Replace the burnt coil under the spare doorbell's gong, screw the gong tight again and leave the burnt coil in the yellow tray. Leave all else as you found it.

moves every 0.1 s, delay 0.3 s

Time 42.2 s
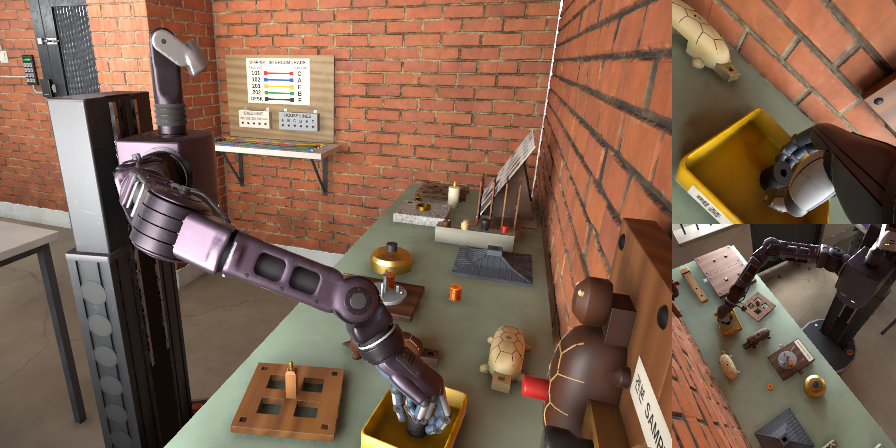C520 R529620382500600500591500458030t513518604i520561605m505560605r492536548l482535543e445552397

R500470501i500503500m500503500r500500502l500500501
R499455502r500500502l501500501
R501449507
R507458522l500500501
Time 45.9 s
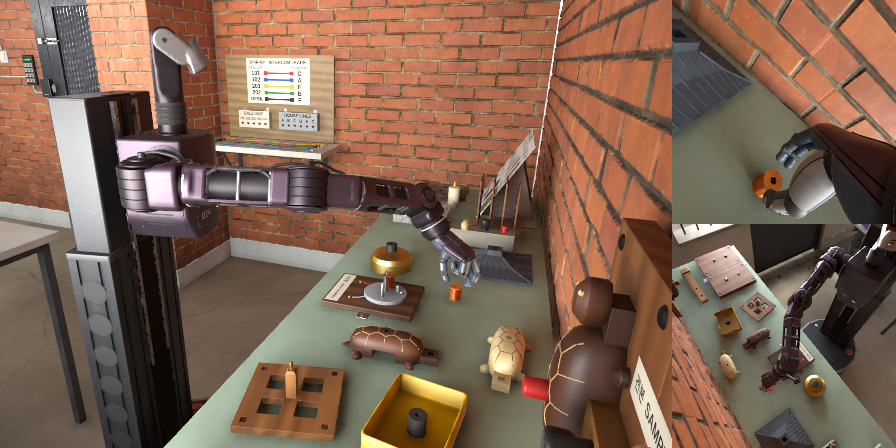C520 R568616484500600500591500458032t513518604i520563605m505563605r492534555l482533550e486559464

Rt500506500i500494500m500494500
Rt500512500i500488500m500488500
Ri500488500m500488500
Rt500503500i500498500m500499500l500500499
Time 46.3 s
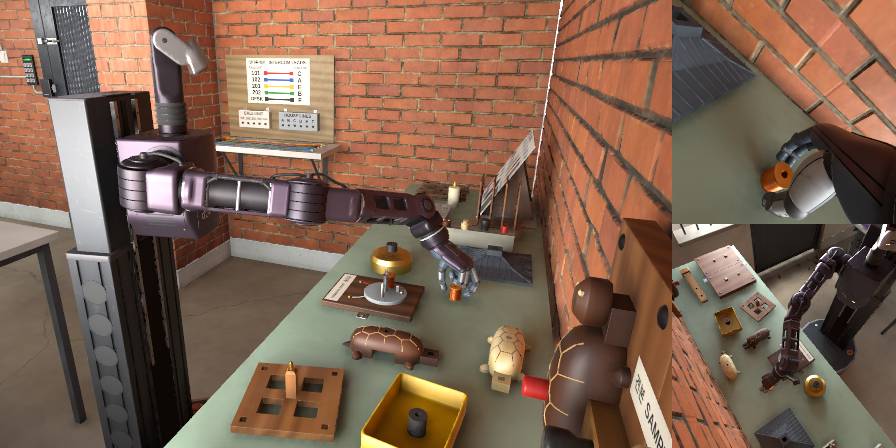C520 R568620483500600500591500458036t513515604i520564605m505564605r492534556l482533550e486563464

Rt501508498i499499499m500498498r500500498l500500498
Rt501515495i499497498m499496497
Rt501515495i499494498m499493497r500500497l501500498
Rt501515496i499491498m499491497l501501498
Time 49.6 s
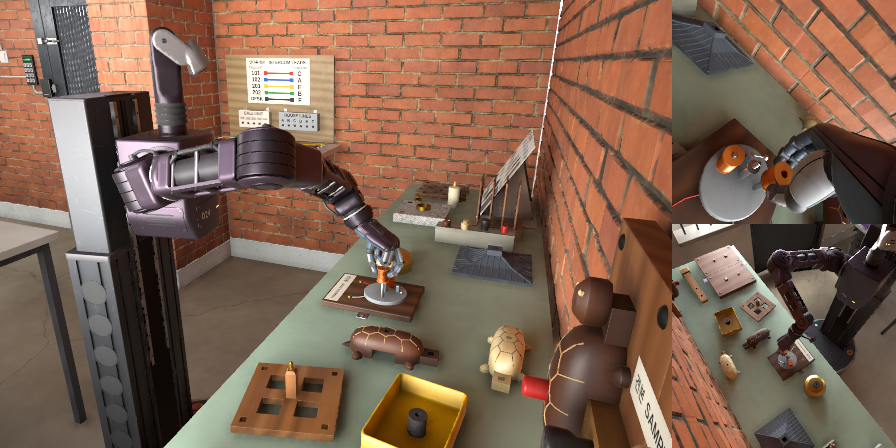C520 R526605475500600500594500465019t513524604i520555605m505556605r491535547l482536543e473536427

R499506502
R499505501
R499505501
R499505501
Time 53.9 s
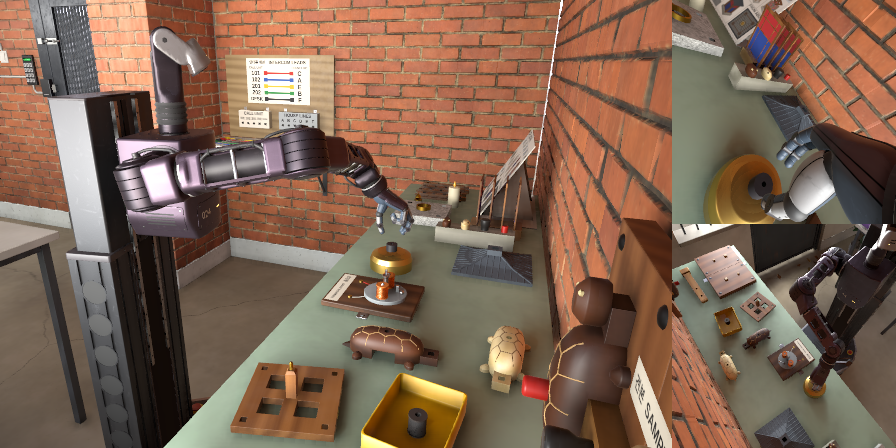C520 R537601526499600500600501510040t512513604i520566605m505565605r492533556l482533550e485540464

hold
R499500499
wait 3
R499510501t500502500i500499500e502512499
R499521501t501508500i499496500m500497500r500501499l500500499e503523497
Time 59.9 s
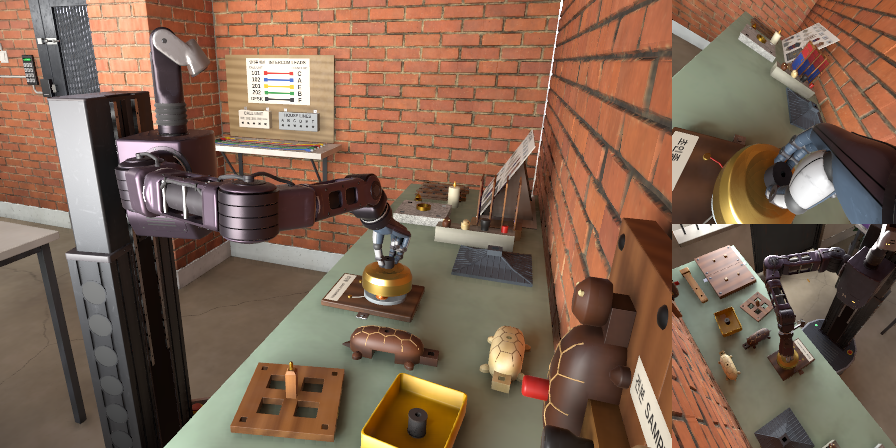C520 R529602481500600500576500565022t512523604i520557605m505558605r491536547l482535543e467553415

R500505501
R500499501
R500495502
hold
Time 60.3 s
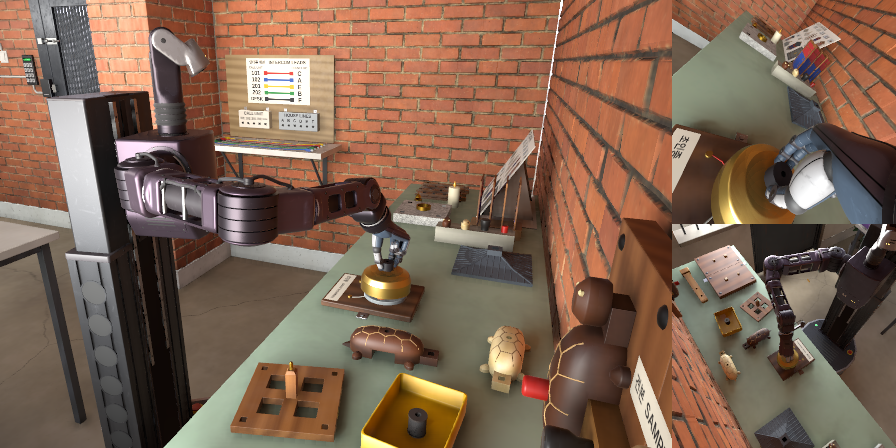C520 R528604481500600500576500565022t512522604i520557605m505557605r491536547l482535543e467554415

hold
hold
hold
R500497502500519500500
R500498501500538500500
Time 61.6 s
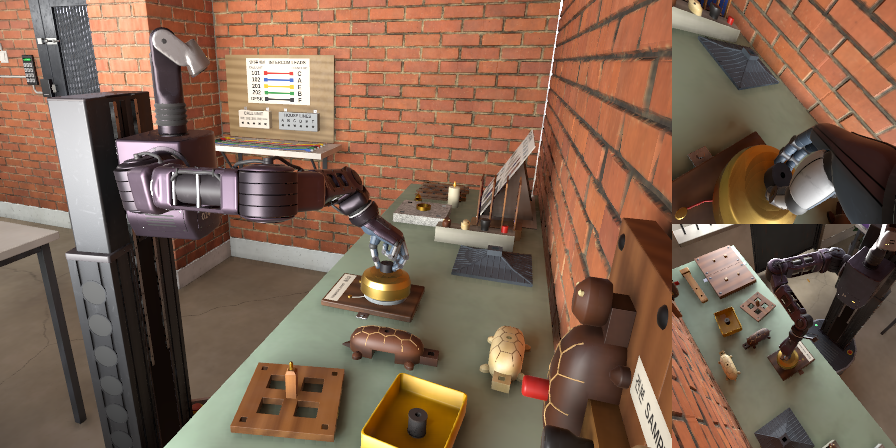C520 R528604481499600501598501479022t512522604i520556605m505557605r491536547l482535543e475546426

hold
Rt501509498i500496499m500496499
Rt499500500i500499500m500499500
Rt500498500i500502500m500502500
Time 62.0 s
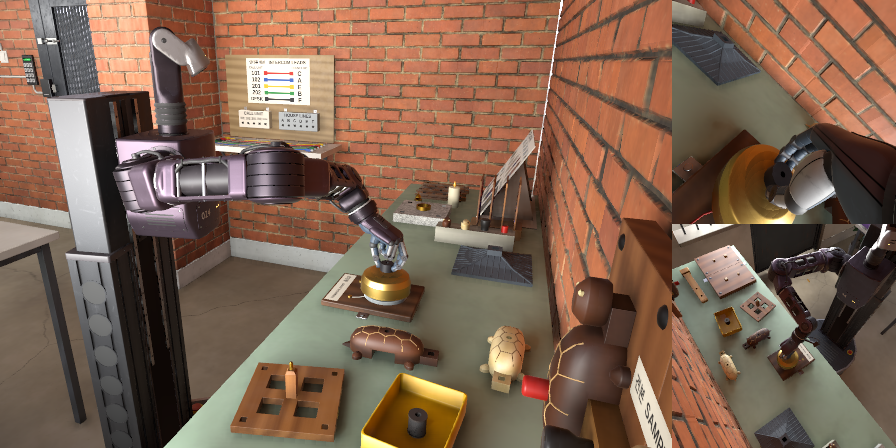C520 R528604481500600500594500467022t513522604i520557605m505557605r491536547l482535543e476543430

Rt500498500i500503500m500503500
hold
R499500501i500501500m500501500
R498495501500500501500t500495500i500504500m500503500r500500501l500500501
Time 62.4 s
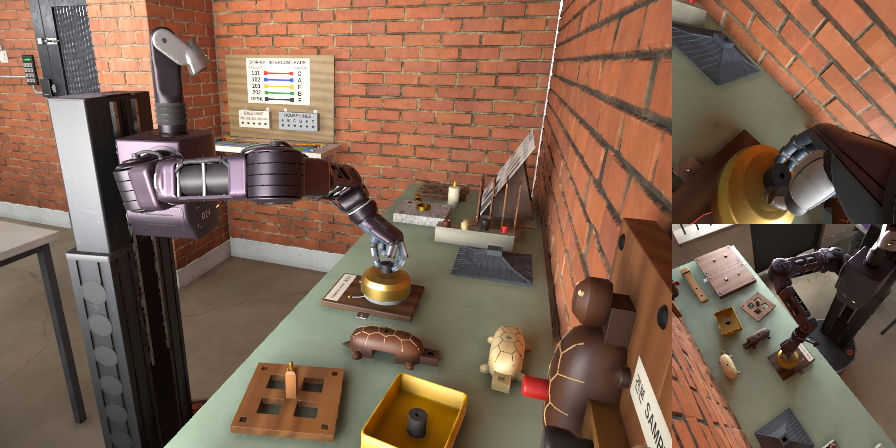C520 R528604481500600500594500467025t512520604i520557605m505558605r491536547l482535543e476543430

R497486500501498503500m500503500r500498505l500498505e496483500
R495482498502496507500r500499504l500499504e493475499
R493485497503493511500t500499500m501502500r500499506l501498504e492476498
R492491497503490514500i500501500l501499503e493485496
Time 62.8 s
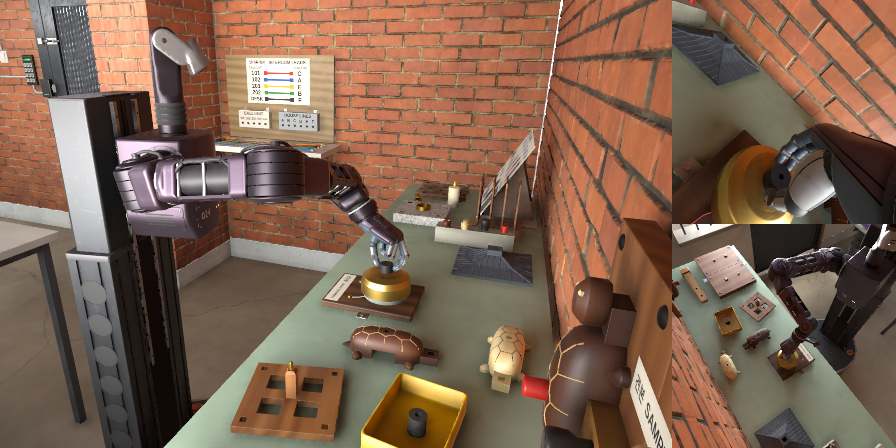C520 R528603481500600500594500467029t512518604i520560605m505560605r491536547l482535543e476542430

R491494496504489516500r500499504
R493496497503491513500r500500502
R496498499502495507500l500500501
R498499501r500500501
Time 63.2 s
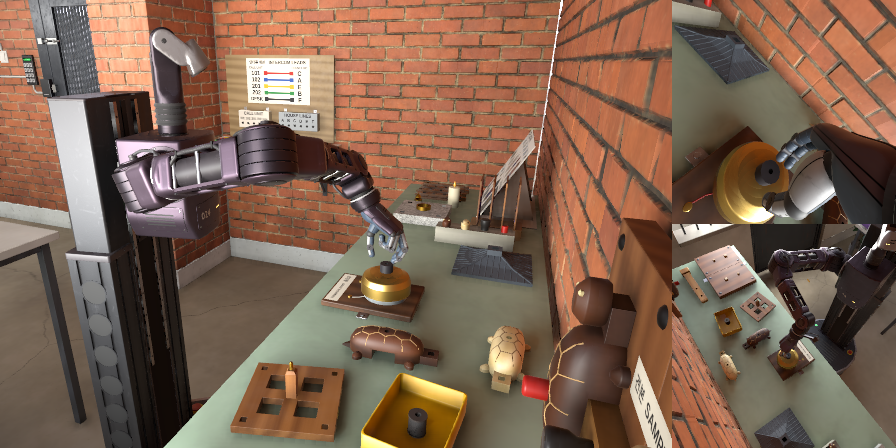C520 R526598480487599503596513475036t512515604i520563605m505564605r491534553l482533548e473534429

hold
hold
Rt501500500
Rt513505501i501510500m500504501r500500501
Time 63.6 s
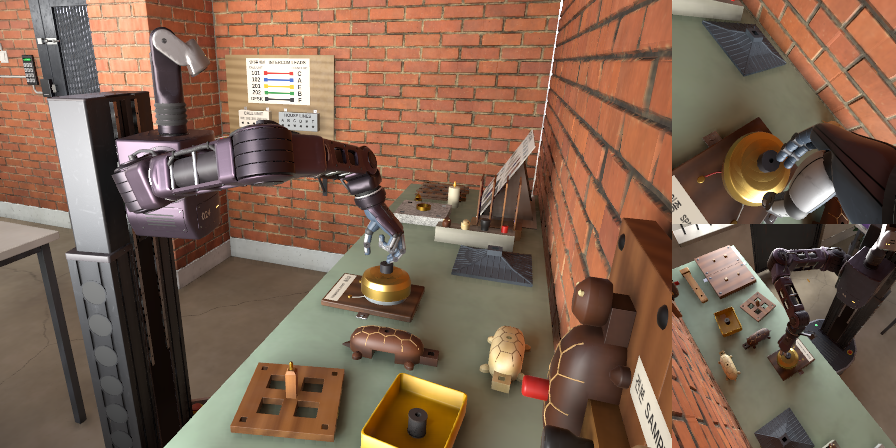C520 R524597479475597504595525484036t512515604i520564605m506564605r491534555l482532550e472534427

Rt535523494i502528496m500517502r500500514l501498504
Rt544541481i502547485m499540498r497522540l498506524
Rt532554467i501543480m498551487r493566539l490536537
Rt503555461m498542483r494583515l481562524
Rt490537472i500511490m499523486r497566491l484561502
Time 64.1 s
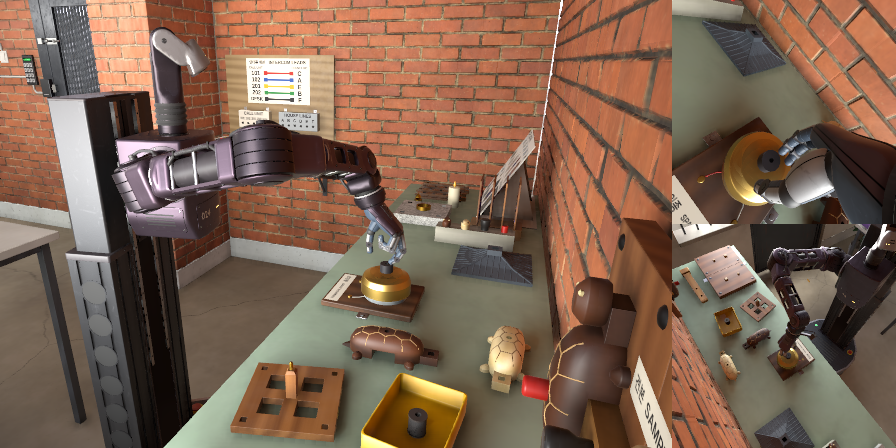C520 R524597479475597504595525484039t535525604i521581604m506574607r492533563l482531552e472534427

Rt487520485i500506494m500510492l493535491
Rt493504499i501500500m500499501l499512493
Rt496494508i502490509m500459516r501483510l500497502
Rt492487514i502483514m500419499r504436510l506467510
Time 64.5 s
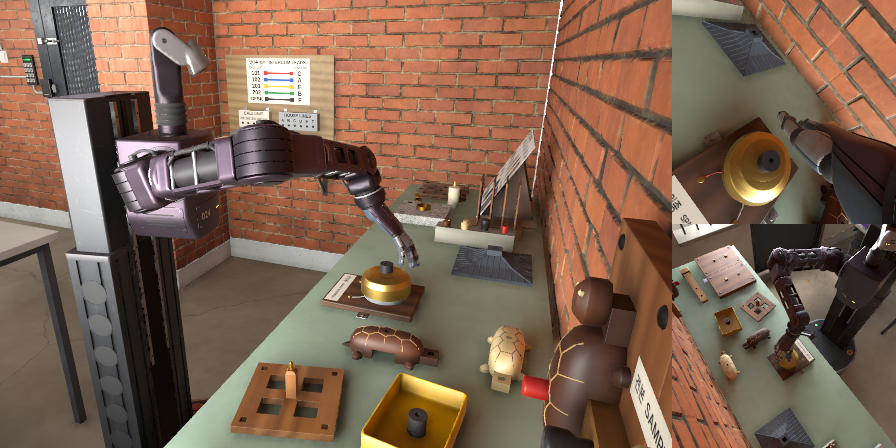C520 R524597479475597504595525484023t552584564i522617585m504622592r485614589l465591581e472534427

Rt485483514i502481514m501418465r506415478l515439493
Rt483486509m501449451r505436451l515442467
Ri500492504l516469459
Rt494495502i500493503l507494474
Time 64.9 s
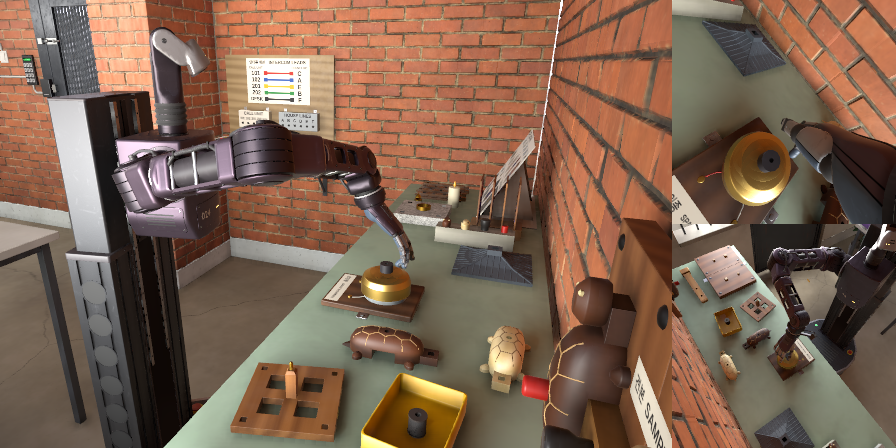C520 R524597479475597504595525484000t543578573i524606594m503564603r488578601l467578587e472534427

Rt498499499m500500494l500500492
R499501501t499498500m500501496l500500496
R499508501l500501498
R499515501t500498501l500500498
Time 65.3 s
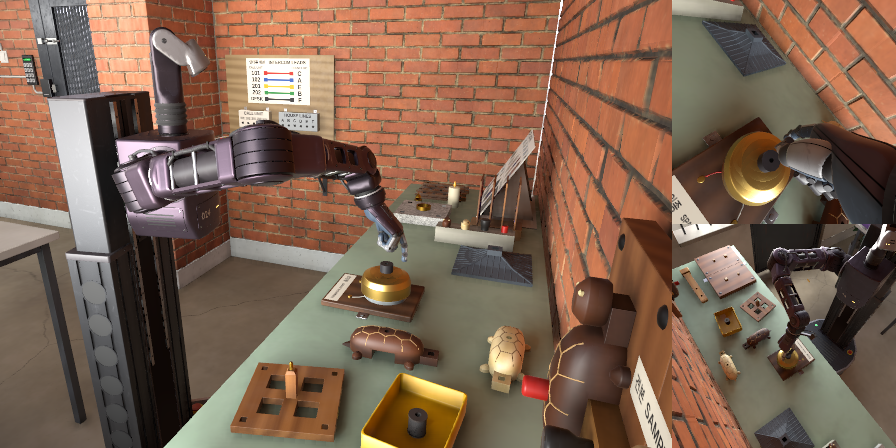C520 R524597479475597504595525484000t528567579i524594601m504533558r492532550l482531549e472534427

R499517501m500500499
R499515499
R495509488
R490503477
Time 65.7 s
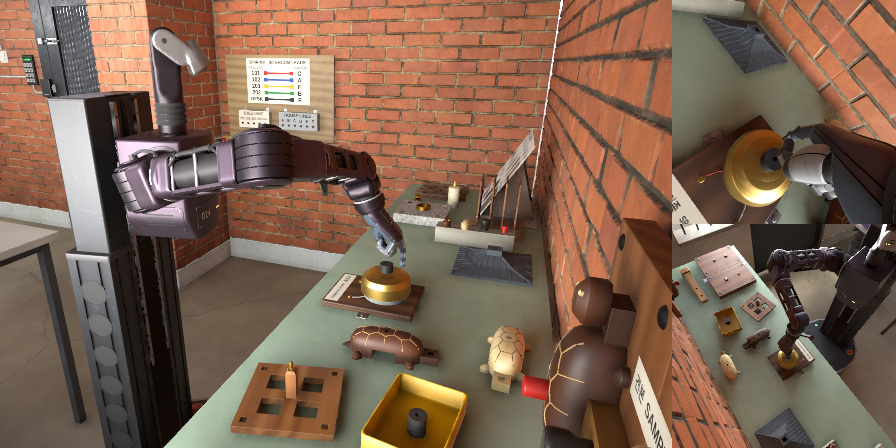C520 R524601479475597504595525484000t528566579i525592602m504534554r492532550l482531546e473536427

R478500476i499500500
R468500486500500501500
R464500502
R466501516i499497501e497492499
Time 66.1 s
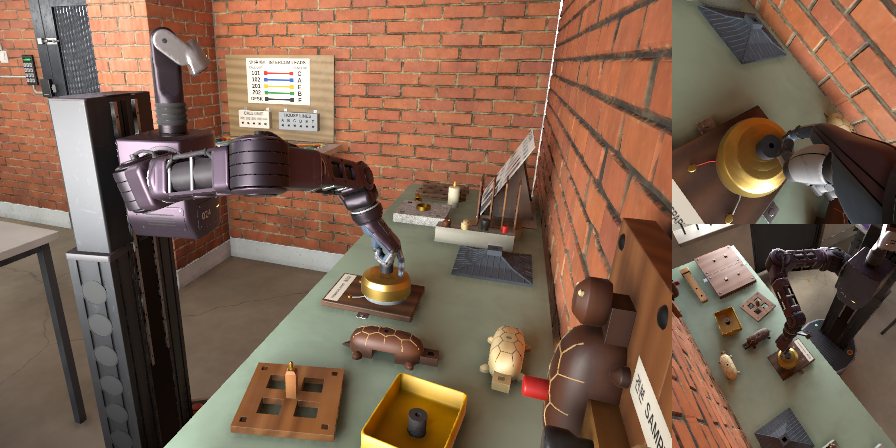C520 R521604473476597504595525484000t528565579i525593602m504534554r492532550l482531546e471538423

R475501528e507488514
R485501536i500495502e514484526
R500501539i501495502e519488534
R513501536
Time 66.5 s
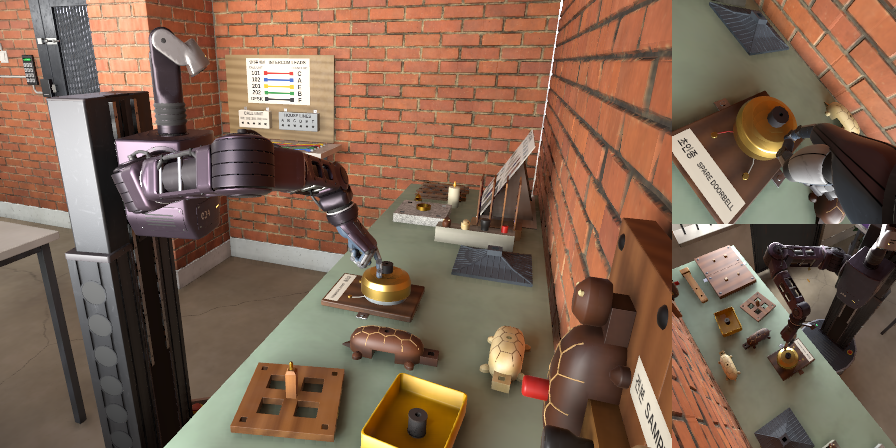C520 R508604474476597504596525484000t528565579i523595601m504534554r492532550l482531546e466536418

R526502526i502496501
R533502516
R536502501
R533502488
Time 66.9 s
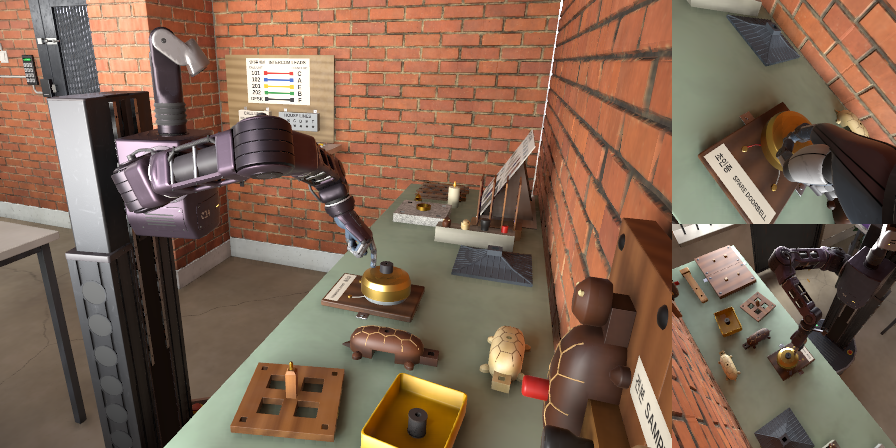C520 R510604487475597504595525483000t528565579i523591602m504534554r492532550l482531546e472532429

R525502475i502500500
R515502467i502501500
R500502464i501503500
R487502466i500504499
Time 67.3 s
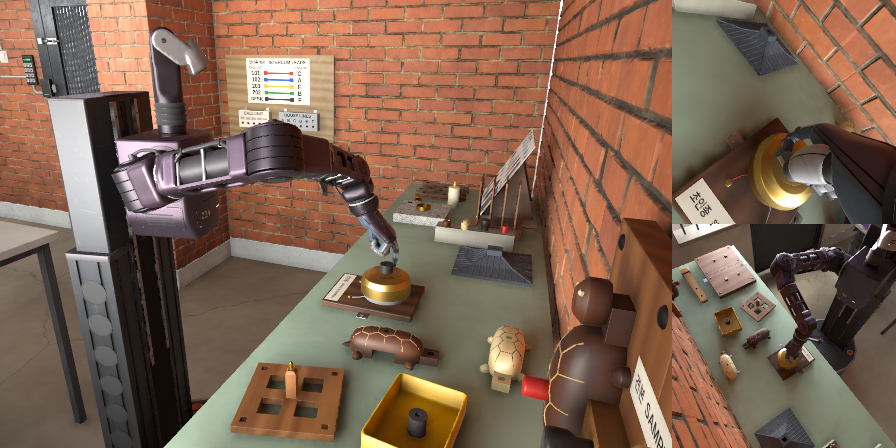C520 R522604486475597504595525484000t528565579i524587603m504534554r492532550l482531546e476534433

R474502475i500505499
R467502486i499505499e483494479
R464502501i499504499e489492489
R466501515i498502499
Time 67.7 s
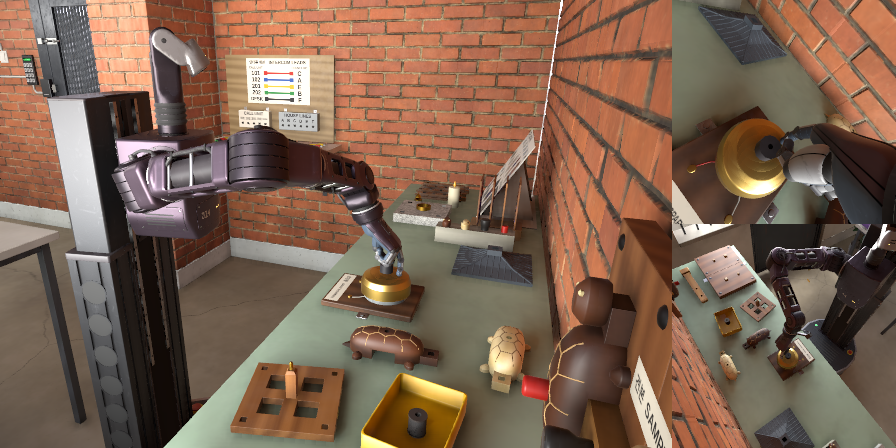C520 R521604473475597505596525484000t528565579i526589603m504534554r492532550l482531546e471536424

R474501527i498500500
R486501535
R501501538i500497501
R514501536
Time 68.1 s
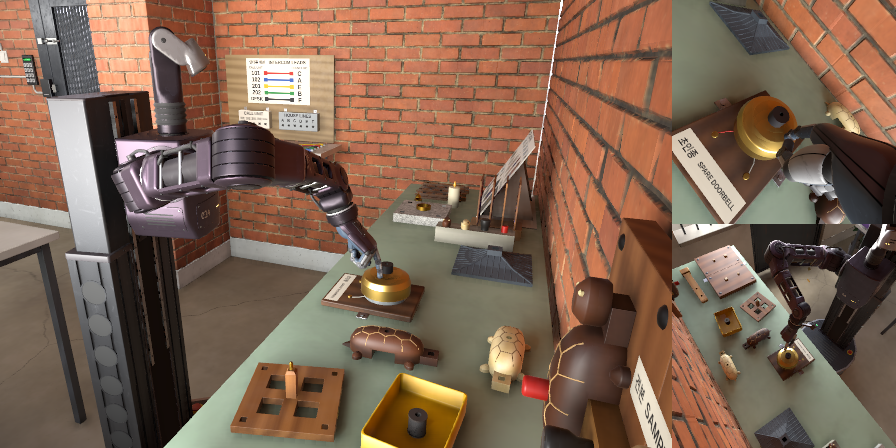C520 R508604474476597504595525484000t528565579i525598600m504534554r492532550l482531546e466533419

R525501527i502496502
R533501516i502495502
R536501500i502494502
R534502487i502495501
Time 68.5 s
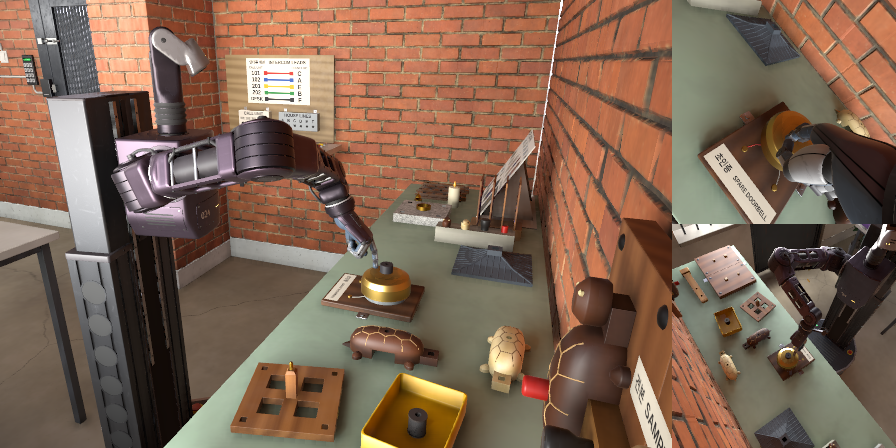C520 R510604487475597504595525483000t528565579i522596600m504534554r492532550l482531546e473533428

R526502475i503498500
R515502467e491502482
R500502464i502503499
R487502466i500504499
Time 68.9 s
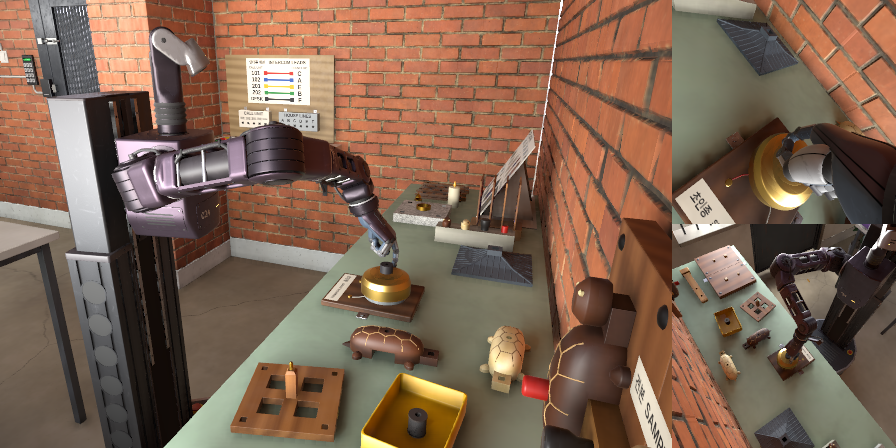C520 R522604486475597504595525484000t528565579i523588603m504534554r492532550l482531546e476535433

R474501475
R466501486
R463500502i498498501
R465500516
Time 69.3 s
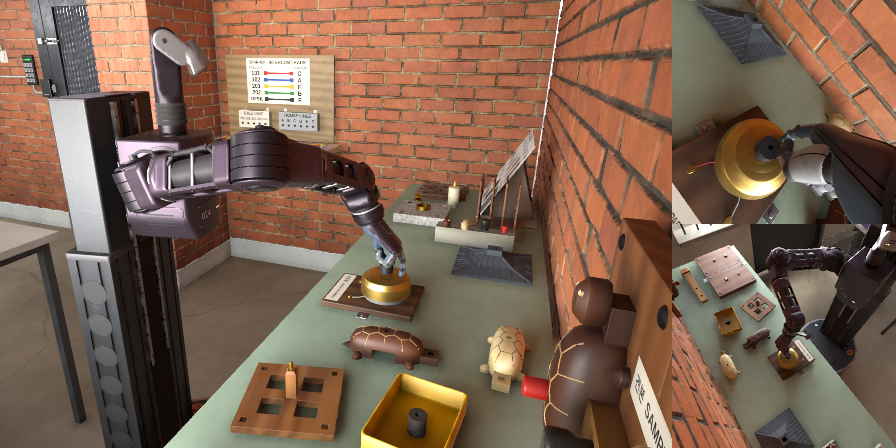C520 R522604473475597505595525484000t528565579i527593601m504534554r492532550l482531546e471536424

R474500529
R485501537i504496502
R501501539i505498501
R515502535i504501500
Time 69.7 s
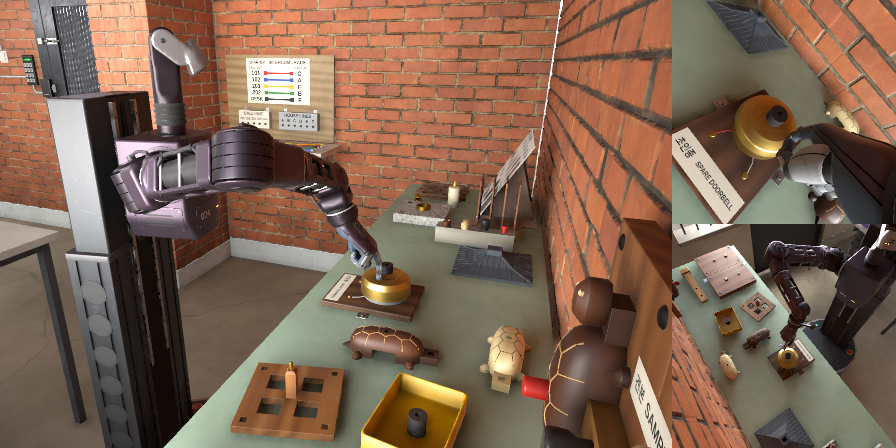C520 R508604474476597504595525483000t528565579i520593601m504534554r492532550l482531546e466534419

R527502526i503501500e517502529
R534502515i501501499
R537502500i500503499
R534502487i500503498
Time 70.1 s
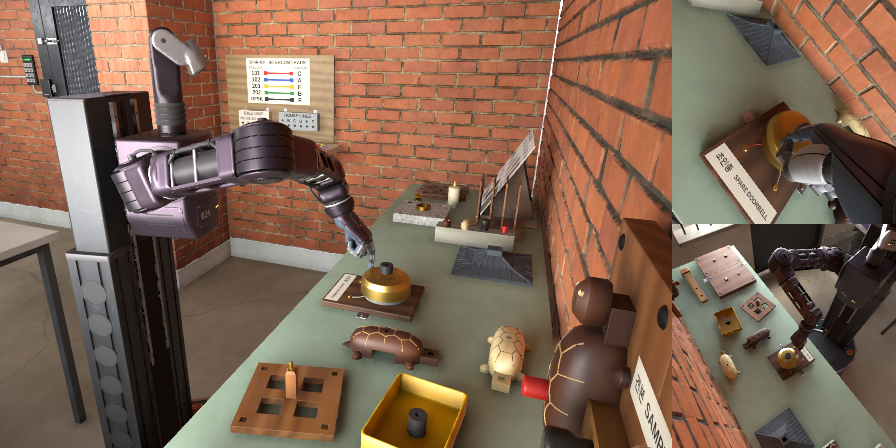C520 R510604487475597504595525484000t528565579i525588604m504534554r492532550l482531546e473533428

R525501474i500504499
R515501467i499503499
R499500465
R486500467i498500500
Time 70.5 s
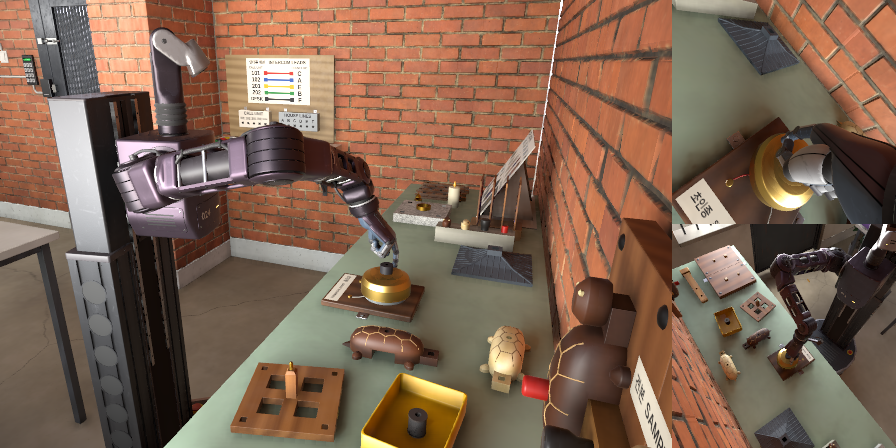C520 R523605486475597504595526484000t528565579i526591602m504534554r492532550l482531546e476535433

R473499476i497500500
R466500488i498499500
R463500503i498498501
R466500516i499496501e497491500
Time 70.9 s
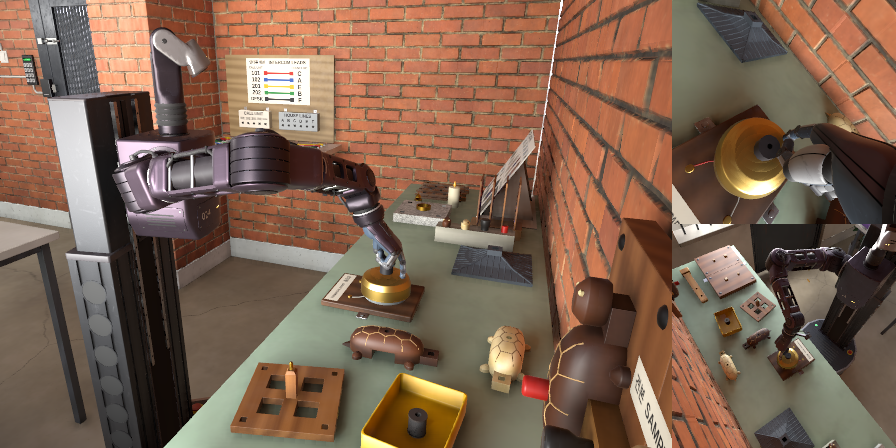C520 R521605473475597505595526484000t528565579i525595601m504534554r492532550l482531546e471537424

R475501528
R485501536i501495502
R500501538
R513501536i502496502
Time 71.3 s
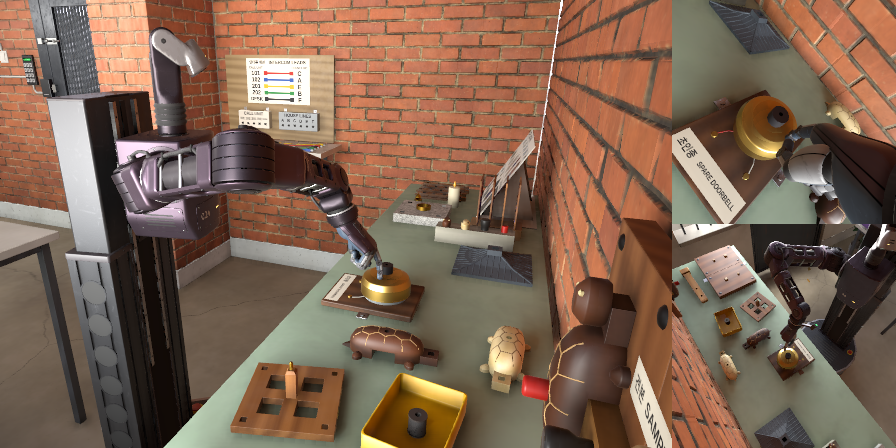C520 R508604474476597504595525484000t528565579i522596600m504534554r492532550l482531546e466535418

R526502527i502496502
R534502516i503497501
R535502500
R531503487i503499500
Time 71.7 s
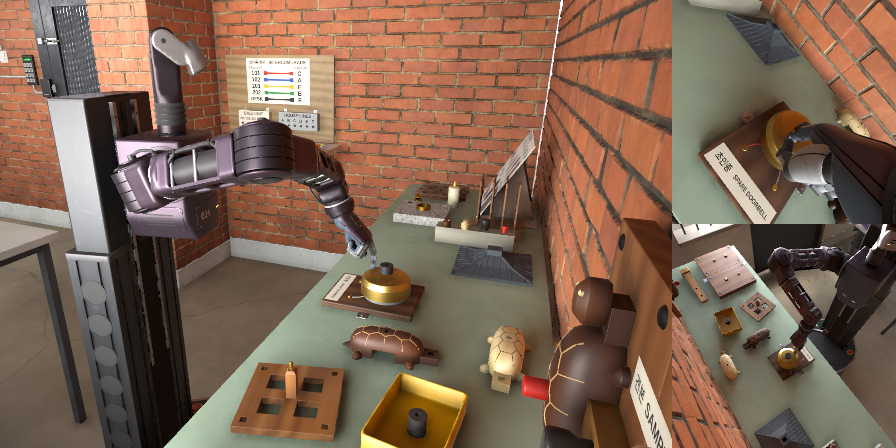C520 R509604487475597504595525483000t528565579i522592602m504534554r492532550l482531546e472533428

R521503476i502501499
R511502472
R505495480i500502499
R502488491499500500500
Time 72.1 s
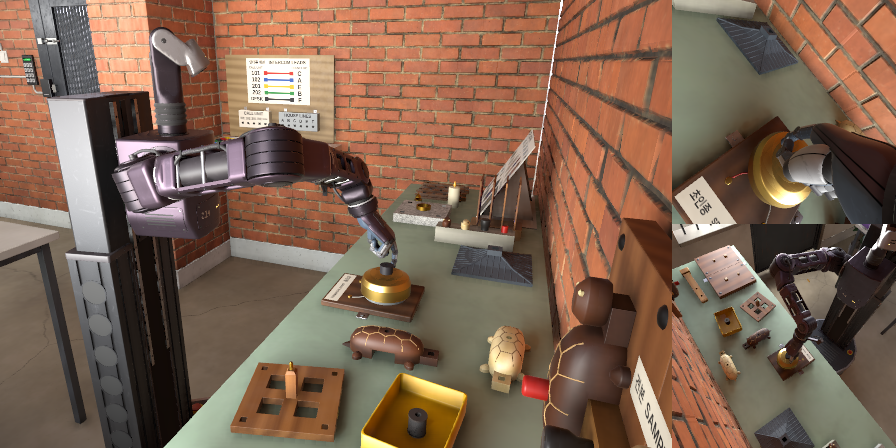C520 R522604486475597504595525484000t528565579i525588603m504534554r492532550l482531546e476536432

R504480502499500494500i499503500
R505478506498500490500e496484502
R504484505499500491500i499501500
R501493502499500496500i499500500
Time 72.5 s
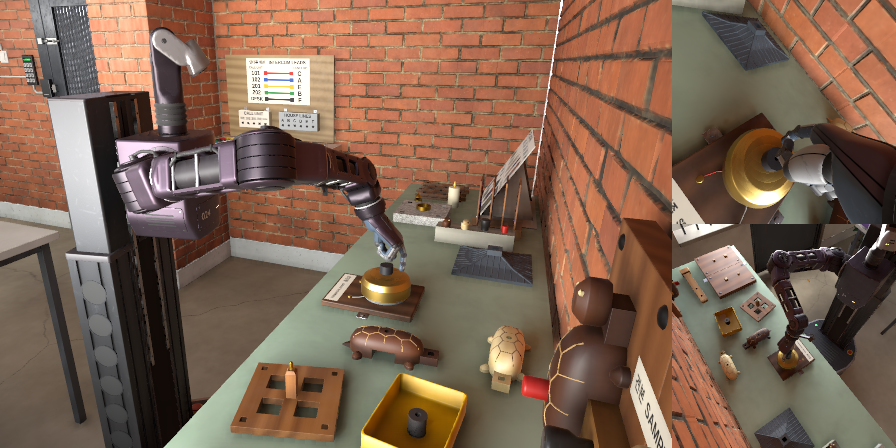C520 R524602479476597504596525484000t528565579i526590602m504534554r492532550l482531546e473536427

hold
hold
hold
hold
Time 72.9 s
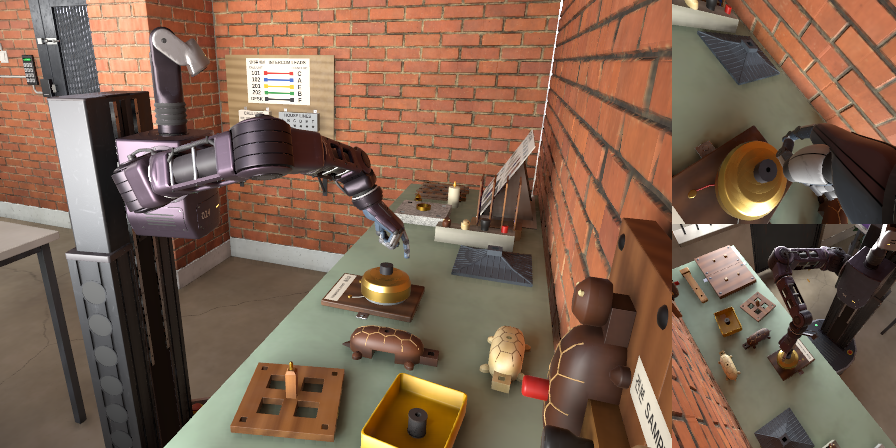C520 R526597480485599503597515483000t528565579i525592602m504534554r492532550l482531546e472532428

hold
Rt500493508i499503498m500500504
Rt499466525i497509495m500506524r499499513l501498504
Rt492432525i495514491m499533542r498516539l500503525
Rt488417506i495515490m499563537r496555546l496531542
Rt488435491i496510492m499572514r498574527l491567526
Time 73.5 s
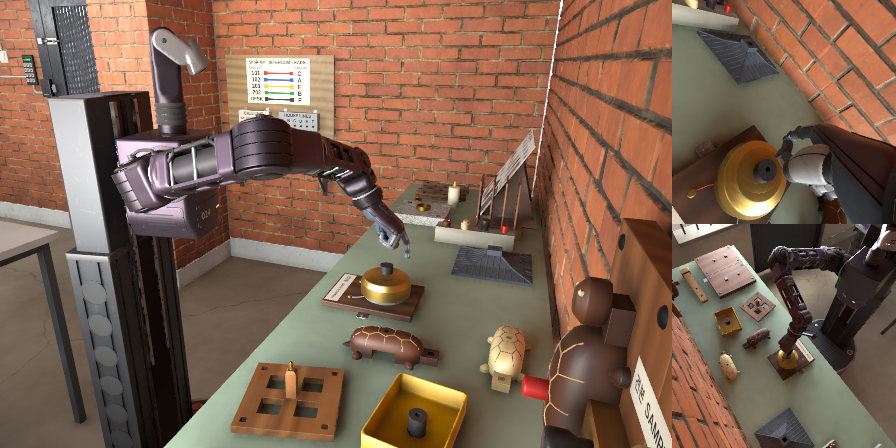C520 R526597480485599502597515483000t528562583i524594601m505534556r492532550l482531546e472532428

Rt491461483l492569503
Rt496483488l498546486
Rr501514493l500518486
Rr500509496l500507492
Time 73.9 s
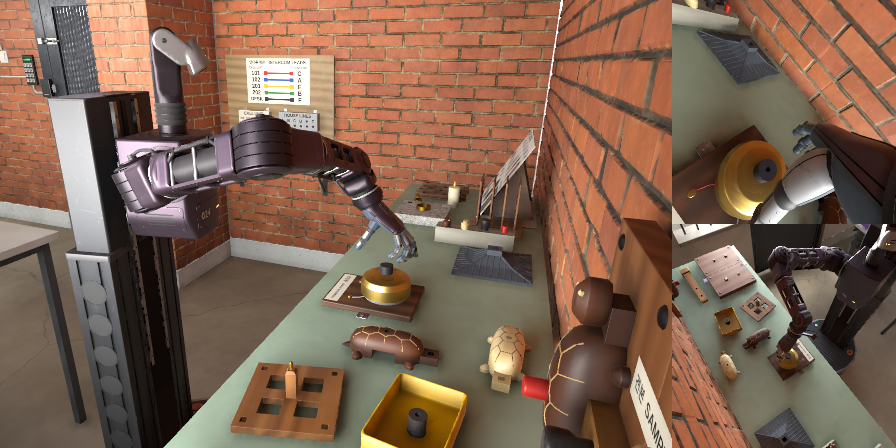C520 R526597480485599502597515483080t517480598i518609591m503598597r489588598l475573589e472532428

Rr500506497
hold
R500502502500499499500t499501500r500499501l500501498
R502511503499494495500t499503502i500498502m500499501r500499501
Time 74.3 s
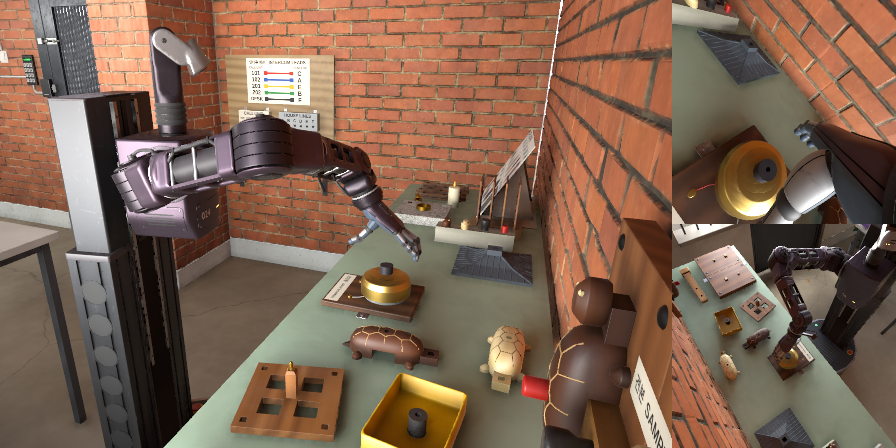C520 R526597480485599502597515483080t514469590i518610590m503610591r489610589l475603573e472532428

R504522504499489490500t499501500i500499500m500501500
R504529505499488489500t500503502i500497502m500499501
R503532504500490491500t500499500i500499500
R502531503500494494500
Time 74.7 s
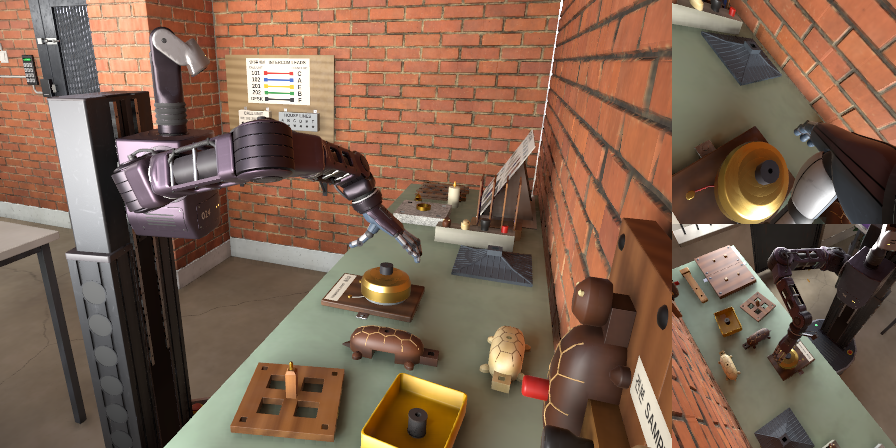C520 R526600480489599501599511488080t513470590i518609590m503610591r489610589l475603573e472533428

R500527502500497497500i500501500
R499517501
R499507501
R499500501500500499500
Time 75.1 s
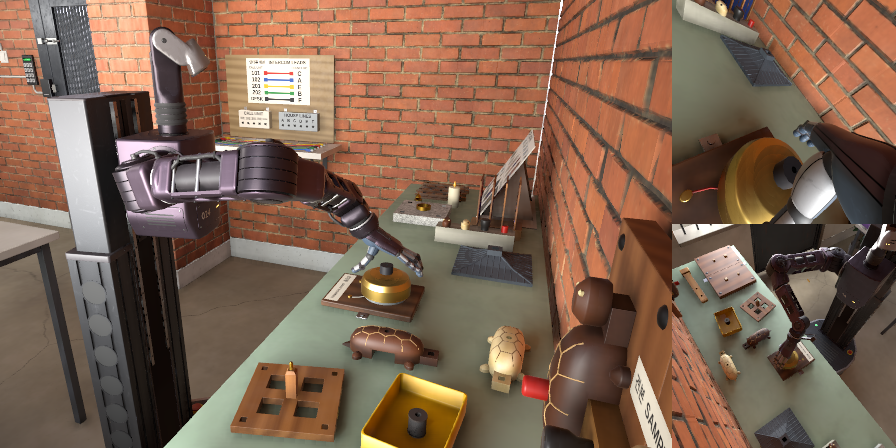C520 R528612481499600500600501500080t513470591i518608591m503609592r489610589l475602573e473541426

Rt500503503i500493505m500494505r500494505l501494506
Rt500510508i500487509m500488509r500488509l501488510
Rt500511508i500487509m500488509r500487509l501489510
Rt500507505i500488508m500488508r500487508l500495504
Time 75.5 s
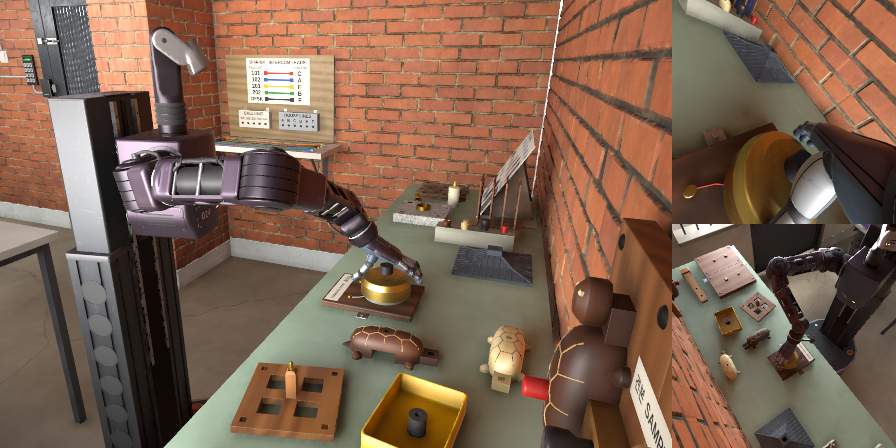C520 R528615481500600500600500500080t513470590i518609591m503609592r489610589l475603573e474544426

R500500501t500499498i500501499m500502498r500497502l500503498
Rt500500499i500500499m500502497
Rt499501499
Rt500508504i500494503m500496502r500496502l500497502
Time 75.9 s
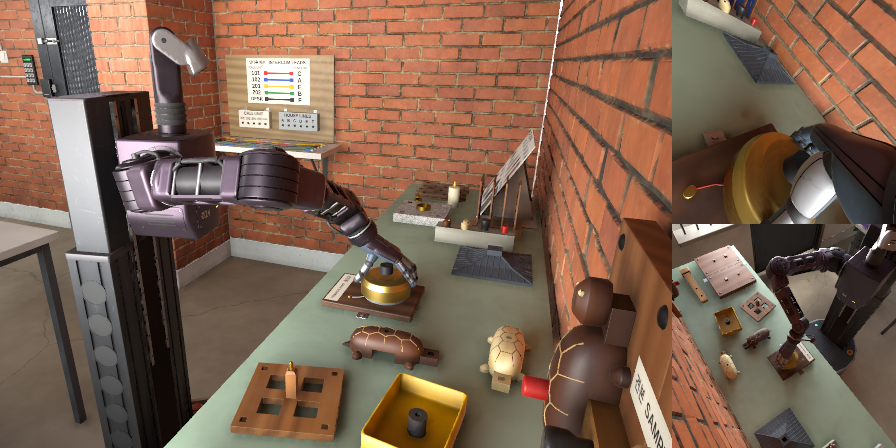C520 R528614481501600500600499500080t513477597i518598600m503598602r490595599l476590584e474544426

Rt500506503i500494503
Rt500505503
Rt500506503i500493503m500496502r500498501l500498502
Rt500508503i500492503m500496502r500497501
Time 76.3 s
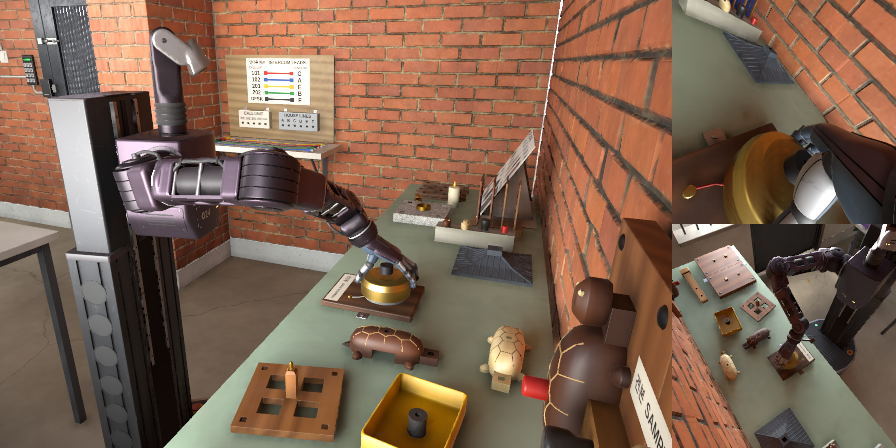C520 R528615481501600500600499500080t513479597i518598599m503599599r489595600l476592583e474544426

R499500501500503500500t499509503i499491504m500495502l500498501
R499500501500509500500t499510504i499490504m500494502l500498501
R499501501499513500500t498511504i499489505r500496501
R499501501499513500500
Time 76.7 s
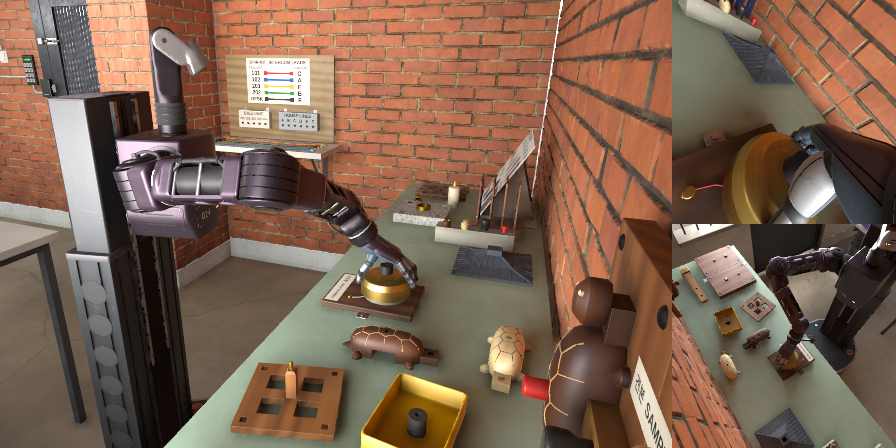C520 R528615481501600500600499500080t513481599i518597600m503598601r489595600l477588585e474544426

R499501501500512500500
R499501501500511500500
R499501501500508500500
hold
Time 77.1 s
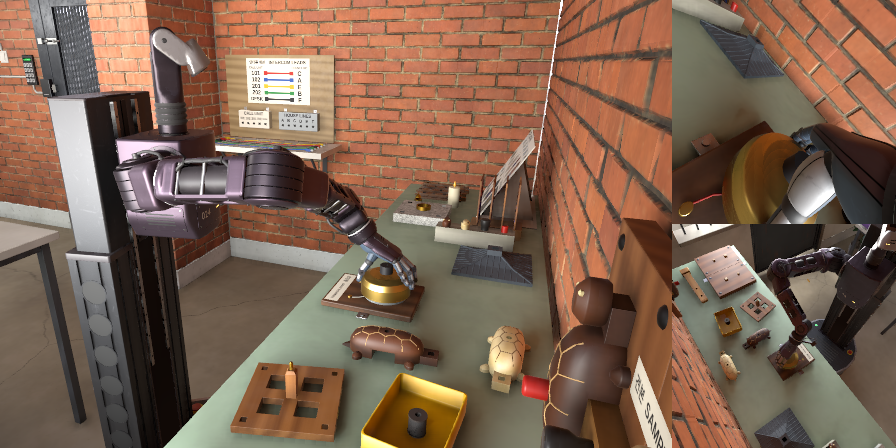C520 R528614481501600499599499485080t513481599i518597600m503597601r489594600l477585587e476544428

hold
hold
R499501501500507501500e503497507
R499502501500514501500e506493515
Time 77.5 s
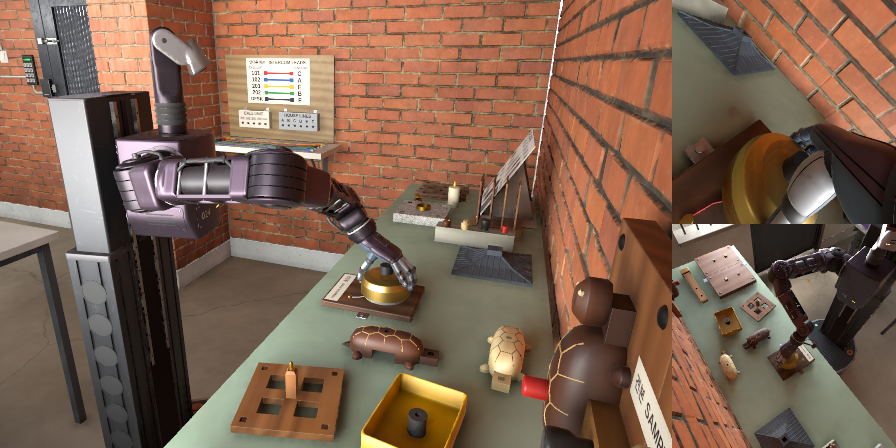C520 R528614481501600500597499476080t513481599i518597600m503597601r489594600l477585587e477545430

R499502501499518500500e507489520
R498501501499518500500e507488522
R499501501500518500500e506488522
R499501501500518500500e506489523
